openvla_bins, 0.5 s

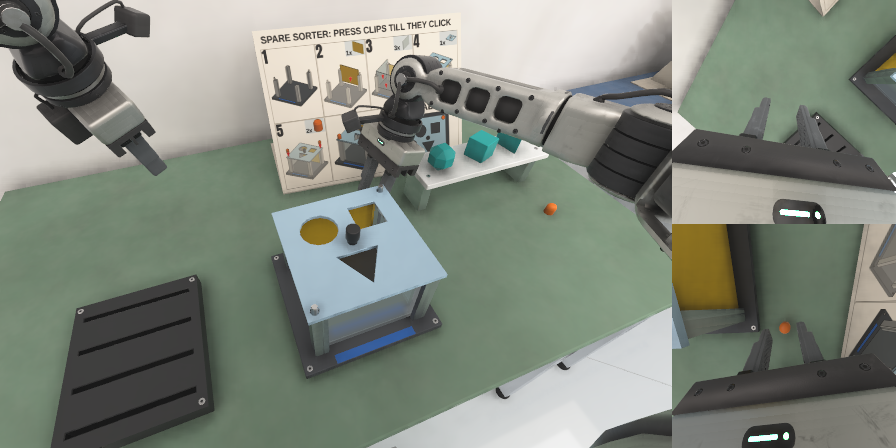R 66 -58 598, -25 75 61, -50 -64 58, 35. L -254 -92 425, -2 38 93, 73 64 -24, 38. Base. Head -14 48. Camera 460, 0 -67 -74

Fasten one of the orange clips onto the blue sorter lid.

127 138 139 128 129 129 82 128 128 128 128 128 128 88 128 128 128 128 128
